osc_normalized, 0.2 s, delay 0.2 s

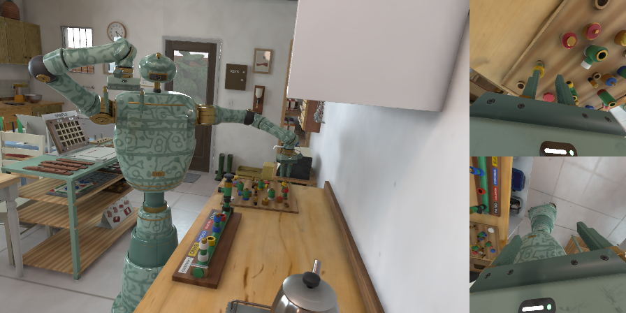R 316 -147 472, 0 0 -100, 0 -100 0, 110. L 154 691 121, 0 0 -100, 7 -100 0, 32. Base. Camera 1489 -152 619, -90 36 -26, 35 93 8

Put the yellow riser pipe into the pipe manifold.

[0.000, 0.000, 0.000, 0.000, 0.000, 0.000, -1.00, -0.010, 0.007, -0.012, 0.000, 0.000, 0.000, 0.41, 0.000, 0.000, 0.000]
